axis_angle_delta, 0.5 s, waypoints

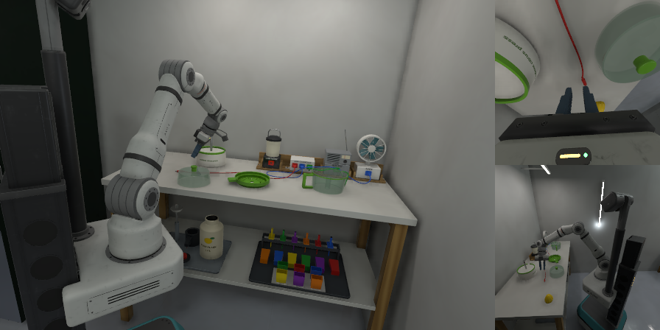R 436 430 91, -36 30 -89, -65 -76 1, 21. Base. Camera -101 -765 452, 55 78 -30, 83 -56 6

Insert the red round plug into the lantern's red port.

position: -5.8 2.9 -3.3; rotation: 0.16 0.16 0.97 11.7
base: 0.0 0.0 0.0
